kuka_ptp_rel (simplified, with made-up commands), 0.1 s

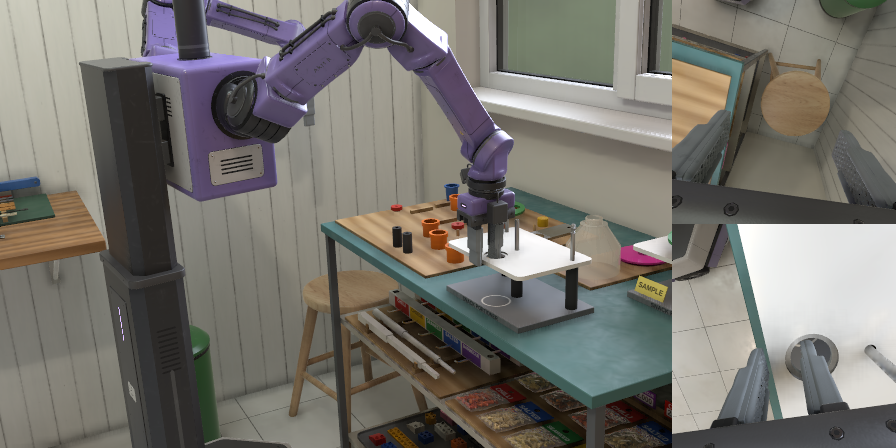R joints 154 46 -15 111 -39 -43 112, 407 -439 110, 1 6 -100, 99 -11 1, 31. L joints 162 50 11 111 -33 -81 48, 454 354 266, 0 0 -100, 0 100 0, 94. Torso joints 723. Base. Camera -528 -1541 634, 47 83 -30, 86 -51 -7

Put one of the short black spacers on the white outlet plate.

R: PTP_REL {A1 1.76, A2 -1.23, A3 0.02, A4 1.10, A5 1.28, A6 -1.11, A7 0.19}
R: GRIP(38.0)
L: PTP_REL {A1 0.10, A2 0.09, A3 -0.08, A4 0.03, A5 -0.03, A6 -0.02, A7 -0.03}
